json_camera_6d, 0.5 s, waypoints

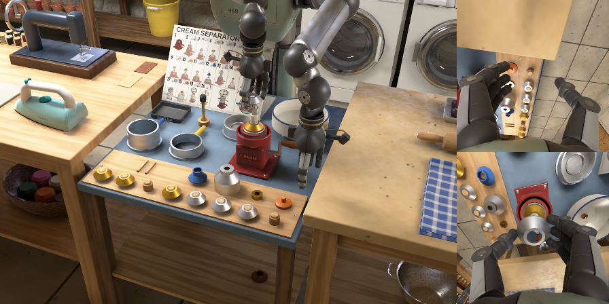R 72 -166 1553, 1 81 59, 45 -53 72, 54, tips 0 -35 145, 23 31 146, 0 37 147, -23 30 146. L 201 51 1320, 1 81 58, -31 56 -77, 76, tips 0 48 144, 23 -46 147, 0 -47 146, -23 -46 146. Base. Camera 1010, -1 -82 -58
{"right": {"position": [0.072, -0.166, 1.553], "rotation": [-0.892, -0.257, 0.372, 0.452, -0.531, 0.717], "gripper": 0.054, "thumb": [0.000, -0.035, 0.145], "index": [0.023, 0.031, 0.146], "middle": [0.000, 0.037, 0.147], "ring": [-0.023, 0.030, 0.146]}, "left": {"position": [0.201, 0.051, 1.320], "rotation": [0.950, 0.173, -0.260, -0.312, 0.555, -0.771], "gripper": 0.076, "thumb": [0.000, 0.048, 0.144], "index": [0.023, -0.046, 0.147], "middle": [0.000, -0.047, 0.146], "ring": [-0.023, -0.046, 0.146]}, "base": [0.000, 0.000, 0.000]}

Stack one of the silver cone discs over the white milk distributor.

{"right": {"position": [0.081, -0.165, 1.559], "rotation": [-0.892, -0.254, 0.373, 0.451, -0.534, 0.715], "gripper": 0.040, "thumb": [0.000, -0.027, 0.143], "index": [0.023, 0.029, 0.146], "middle": [0.000, 0.026, 0.145], "ring": [-0.023, 0.029, 0.146]}, "left": {"position": [0.201, 0.051, 1.320], "rotation": [0.950, 0.173, -0.261, -0.313, 0.555, -0.771], "gripper": 0.076, "thumb": [0.000, 0.047, 0.144], "index": [0.023, -0.046, 0.146], "middle": [0.000, -0.047, 0.146], "ring": [-0.023, -0.046, 0.146]}, "base": [0.000, 0.000, 0.000]}
